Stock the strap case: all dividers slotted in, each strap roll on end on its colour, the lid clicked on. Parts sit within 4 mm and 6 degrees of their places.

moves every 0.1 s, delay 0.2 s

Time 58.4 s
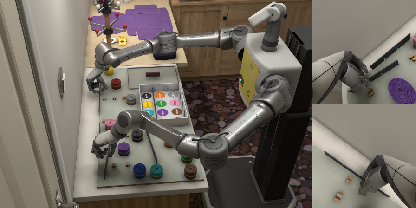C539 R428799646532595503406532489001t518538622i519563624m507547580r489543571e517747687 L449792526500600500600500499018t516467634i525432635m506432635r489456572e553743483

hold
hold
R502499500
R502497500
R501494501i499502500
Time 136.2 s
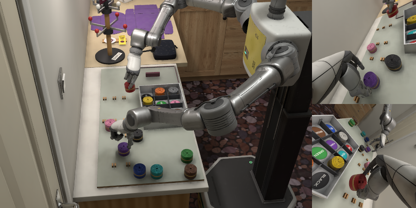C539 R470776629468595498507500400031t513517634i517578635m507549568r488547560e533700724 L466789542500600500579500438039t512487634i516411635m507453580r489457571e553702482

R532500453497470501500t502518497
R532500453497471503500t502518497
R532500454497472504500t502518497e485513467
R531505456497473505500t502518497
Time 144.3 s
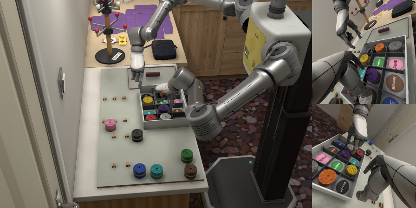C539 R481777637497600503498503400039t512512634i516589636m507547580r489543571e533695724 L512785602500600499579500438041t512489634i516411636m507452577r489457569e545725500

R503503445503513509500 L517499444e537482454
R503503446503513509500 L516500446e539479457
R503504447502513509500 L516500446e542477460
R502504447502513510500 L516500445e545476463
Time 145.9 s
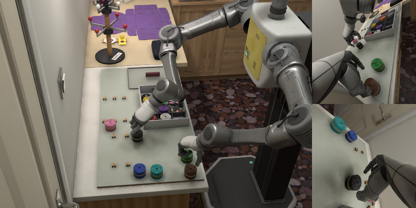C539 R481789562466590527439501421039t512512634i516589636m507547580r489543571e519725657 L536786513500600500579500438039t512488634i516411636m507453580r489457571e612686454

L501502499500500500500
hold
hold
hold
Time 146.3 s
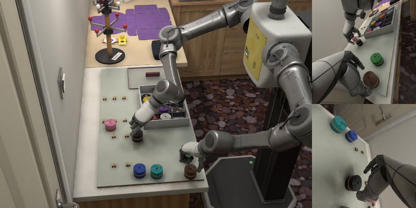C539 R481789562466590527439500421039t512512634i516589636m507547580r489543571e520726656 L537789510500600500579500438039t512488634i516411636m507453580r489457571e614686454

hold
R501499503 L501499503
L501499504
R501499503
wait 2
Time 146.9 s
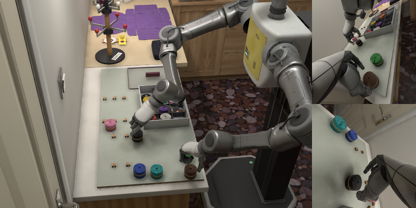C539 R481789563466590527439500421039t512512634i516589636m507547580r489543571e520726657 L537789510500600500579500438039t512488634i516411636m507453580r489457571e614686454

R501500501t500499500
R501505501500501500500t501502500i500496500
R500511501t501503500i500495500
R500514501i500495500
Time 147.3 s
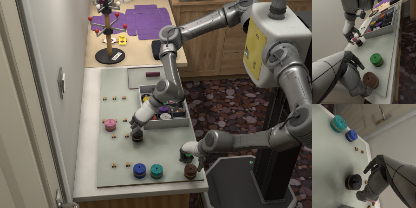C539 R481790563466590527439500421039t512512634i516589636m507547580r489543571e520726657 L537789510500600500579500438039t512488634i516411636m507453580r489457571e614686454

R500512502i500495500
R501506502t500502500i499495500
Ri500495500
R501499501t500503500i500501500
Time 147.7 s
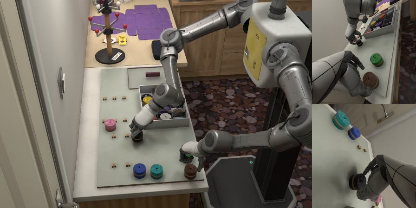C539 R481795563466590527438501421033t513515634i516582636m507547580r489543571e521729656 L537789510500600500579500438039t512488634i516411636m507453580r489457571e614686454

Rt500499500i501498500
Rt500506500i501492499m500500499r500500499
Rt501513498i502485497m500500497r500500497
Rt501518497i502482496m500500496
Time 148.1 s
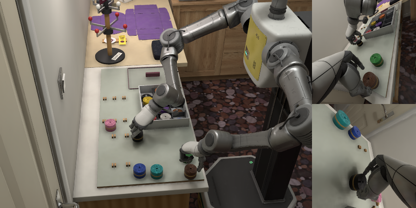C539 R481795563466590527438500421032t513516634i516581636m507547580r489543571e521730656 L537789510500600500579500438039t512488634i516411636m507453580r489457571e614686454

Rt501518497r500500497
R501495501t501518497i501483496m500500497r500500497
R501489501t501518497m500500497r500500497
R501479502t501518497m500500497r500501497
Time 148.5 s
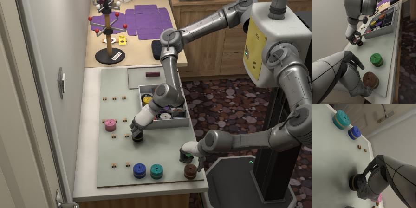C539 R481795563466590527438500421030t513517634i517578635m507547576r489543567e521730656 L537789510500600500579500438039t512488634i516411636m507453580r489457571e614686454

R501470506t501518497m500500497r500501497e493482506
R503461517t501518497m500500497r500501497e490476518
R504460530t501518497m500500497r500501497e490475529
R505470544t501518497m500500497e494482543
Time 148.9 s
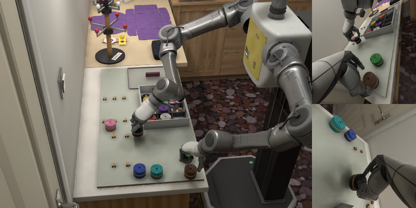C539 R481786564466590527438500421030t513517634i516578635m507547572r489544563e519726658 L537789510500600500579500438039t512488634i516411636m507453580r489457571e614686454

R506483554t501518497m500501498r500501498e499488551
R507493559t501518497m500501498r500502499e504494554
R507498560t501518497m500501499e508496555
R507500559t501518497e512497555
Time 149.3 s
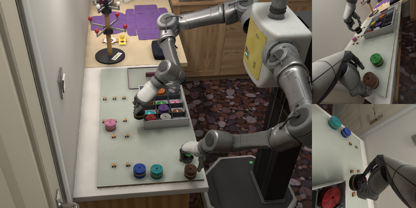C539 R483775583465590527438500421030t513517634i516578635m507548569r489546560e517718675 L537789510500600500579500438039t512488634i516411636m507453580r489457571e614686454

R507501559t501518497e515495554
R507500559t501518497e518492554
R507500559t501518497e521490553
R507500559t500518497e525490553
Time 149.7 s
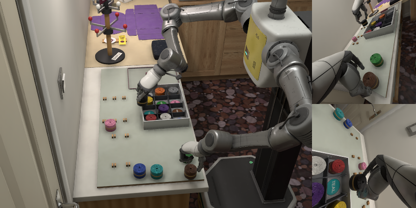C539 R485775606465590527438500421030t513517634i516578635m507548568r489547560e522716698 L537789510500600500579500438039t512488634i516411636m507453580r489457571e614686454

R507501558t500518497e527488549
R506506556t500518497e530490547
R506514550t500518497e529496538
R504527532t500518497e520509521
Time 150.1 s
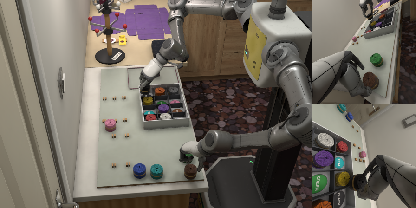C539 R488776630465590527438500421030t513517634i516578635m507548568r489547560e532712720 L537789510500600500579500438039t512488634i516411636m507453580r489457571e614686454

R502538514t500518497
R501538503t500518497
R501528500t500518497
R501514500t500518497
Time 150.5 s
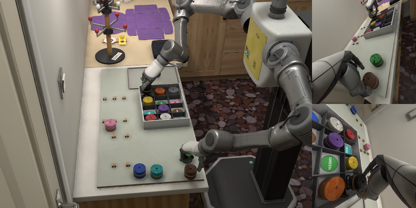C539 R489788641466590527438500421030t513517634i516578635m507548568r489547560e541715730 L537789510500600500579500438039t512488634i516411636m507453580r489457571e614686454

R501504500t500518497
Rt500518497
Rt500518497
Rt500518497
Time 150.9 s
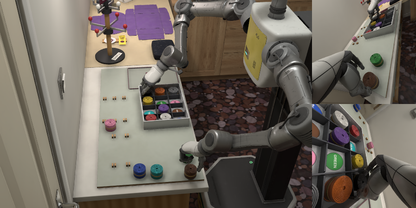C539 R489794641466590527438500421030t513517634i516578635m507548568r489547560e542721729 L537789510500600500579500438039t512488634i516411636m507453580r489457571e614686454

Rt500518497
Rt500518497
R501499500t500518497
Rt500518497
Rt500518497
Rt500518497
Rt500518497
R501500501t499509499i501491499 L501503501t500499500i500503500
R500502501t500499500i500499500 L500509501t501498500i500504500
Ri500501500 L500513501i500504500
L501514500t501498500i500505500
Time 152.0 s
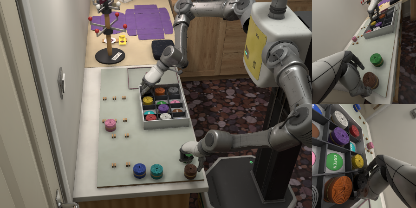C539 R489794641466590527438500421030t513517634i516579635m507548568r489547560e542721729 L537790510500600500579500438039t512488634i516411636m507453580r489457571e614687454

R501500501t500499500i500501500 L501510501t501498500i500505500
R502500500i500501500 Li500506500
R504495499t499495500i500505500m500500501 Lt501497500i500506500
R505485498t499493500i500508500m500499506r500498505 Lt500501500i500502500
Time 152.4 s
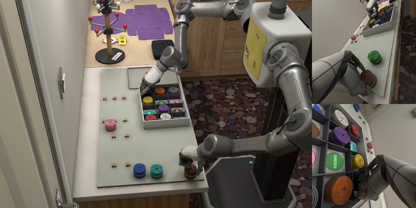C539 R489794641466590527438500421033t513515634i516580635m507548568r489547560e542721729 L537795510500600500579500438034t513485634i517417636m507453580r489457571e612691454

R502478495499500500500t499495500 Lt500494500i500507499m500500499r500500499
R496477490499500498500t500498500m500500506r500499506e489484494 Lt501487498i501513497m500500496r500500497
R487482481497500496500t500502500m500500506r500499506e482484485 Lt501482497i502517496
R477488469496500494500t500503500m500500506r500499505 Lt501483497m500500496r500500497
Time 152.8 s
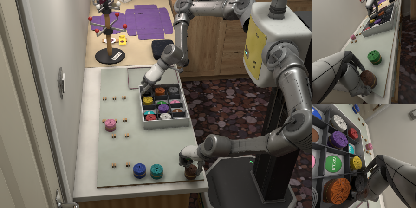C539 R490789640466590527438500421042t512509634i516588635m507547573r489545564e541719729 L537795511500600500579500438032t513485634i516420636m507453580r489457571e612692454

R471494461494500493500r500499504 L500498500t501481497i502518496m500500497r500500497
R468496457494500493500r500499502 L500493500t501481497m500500497r500500497
R468498458494500493500t500501500 L501484501t501481497m500500497r500500497
R468497458493500493500 L502474502t501481497m500500497r500499497
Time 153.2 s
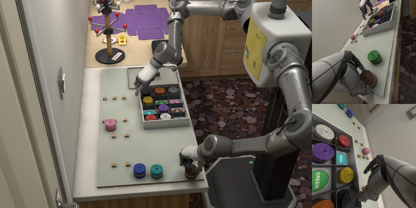C539 R482785628473594522438501421040t512512634i516589635m507547579r489544570e532715720 L537795510500600500579500438030t513484634i517422635m507453575r489456567e612692454

R469498459493500493500 L501467510500503500500t501481497m500500497r500499497
R469498459493500494500e481495457 L499464523500508500500t501481497m500500497r500499497
R468499459494500494500e482495453 L497470539500514500500t501481497m500499497r500499498e477482505
R467499459494500493500 L497484550500518499500t501481497
